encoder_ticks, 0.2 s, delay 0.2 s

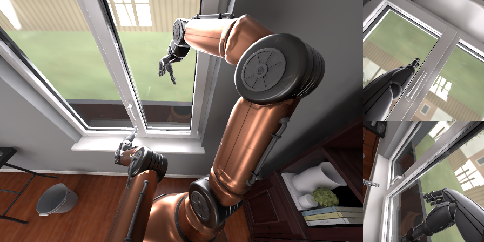R joints 13 2 -3 91 -8 46 -19, 467 -367 1539, 0 0 -100, 100 0 0, 81, tips 13 -10 103, 18 89 104, 3 90 105, -11 90 102. L joints -57 101 -55 87 9 -54 -57, 633 -107 1186, 99 14 -8, -11 96 27, 24, tips 46 -87 62, 23 -118 85, 4 -129 86, -15 -122 82. Torso joints 451. Camera 38 -54 1838, 48 -45 -75, -68 -73 0
2200,2066,2018,3088,1960,2574,1827,81,13,-10,103,18,89,104,3,90,105,-11,90,102,1399,3196,1421,3042,2145,1437,1401,24,46,-87,62,23,-118,85,4,-129,86,-15,-122,82,451

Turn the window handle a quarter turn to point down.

2199,2065,2018,3090,1960,2572,1827,81,13,-10,103,18,89,104,3,90,105,-11,90,102,1398,3195,1421,3047,2146,1434,1401,23,46,-88,63,23,-118,83,4,-129,86,-15,-122,82,451
